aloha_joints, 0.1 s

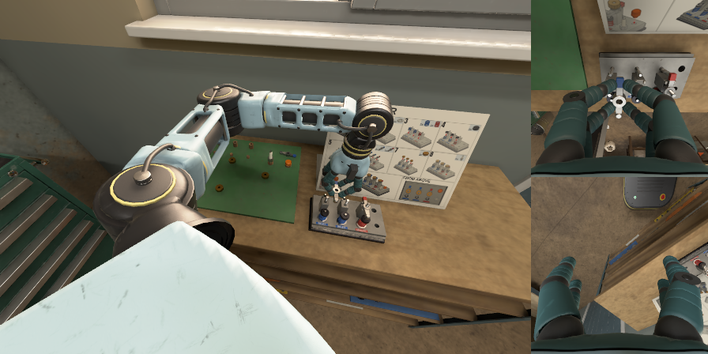R joints -5 135 22 118 -44 80 125, 376 -263 304, 0 0 -100, 0 100 0, 112, tips 19 -66 131, 19 66 131, -19 66 131, -19 -66 131. L joints 79 49 -76 108 -95 98 7, 454 184 139, -2 0 -100, 64 -77 -1, 6, tips 19 11 131, 19 -11 131, -19 -13 131, -19 12 131. Torso joints 691. Base. Head 51 50. Camera 102 60 566, 40 50 -77, 78 -63 0
[1.376, 0.848, -1.335, 1.877, -1.659, 1.704, 0.128, 0.05, 0.019, 0.011, 0.131, 0.019, -0.011, 0.131, -0.019, -0.013, 0.131, -0.019, 0.012, 0.131, -0.091, 2.359, 0.390, 2.061, -0.769, 1.398, 2.187, 1.00, 0.019, -0.066, 0.131, 0.019, 0.066, 0.131, -0.019, 0.066, 0.131, -0.019, -0.066, 0.131, 0.691, 0.000, 0.000, 0.000, 0.889, 0.875]

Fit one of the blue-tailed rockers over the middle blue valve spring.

[1.378, 0.716, -1.353, 1.775, -1.697, 1.692, 0.161, 0.00, 0.019, 0.007, 0.129, 0.019, -0.003, 0.128, -0.019, -0.005, 0.127, -0.019, 0.003, 0.128, -0.089, 2.358, 0.390, 2.062, -0.768, 1.399, 2.188, 1.00, 0.019, -0.066, 0.131, 0.019, 0.066, 0.131, -0.019, 0.066, 0.131, -0.019, -0.066, 0.131, 0.691, 0.000, 0.000, 0.000, 0.888, 0.875]
